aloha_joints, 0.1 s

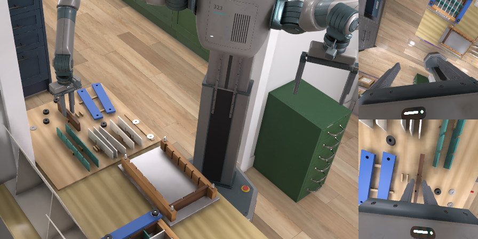R joints 69 88 -112 101 79 -48 -38, 355 -626 919, 0 0 -100, 82 -57 0, 27. L joints 138 48 -120 91 -60 97 -143, 577 357 1454, 0 0 -100, 0 -100 0, 128. Torso joints 923. Base. Camera 1837 225 2320, -74 -17 -65, -28 96 7
[2.404, 0.830, -2.099, 1.593, -1.040, 1.692, -2.493, 1.00, 1.197, 1.535, -1.954, 1.755, 1.383, -0.831, -0.671, 0.21, 0.923, 0.000, 0.000, 0.000]

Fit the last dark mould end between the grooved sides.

[2.405, 0.831, -2.098, 1.595, -1.040, 1.693, -2.492, 1.00, 1.169, 1.510, -1.967, 1.731, 1.376, -0.789, -0.659, 0.21, 0.923, 0.000, 0.000, 0.000]
